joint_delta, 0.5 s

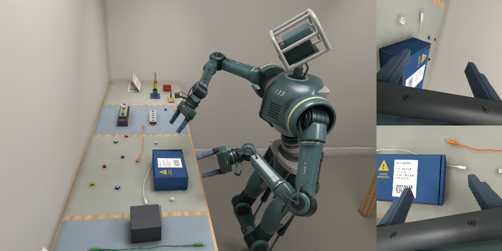R joints 101 45 -111 113 59 -56 -115, 529 -145 209, 55 15 -82, 27 -96 0, 90. L joints 14 39 -56 132 -33 -74 -20, 441 142 164, 95 1 -32, 32 1 95, 90. Torso joints 447. Base. Camera 676 1174 906, -14 -88 -46, -99 13 6

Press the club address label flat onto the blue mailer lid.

done
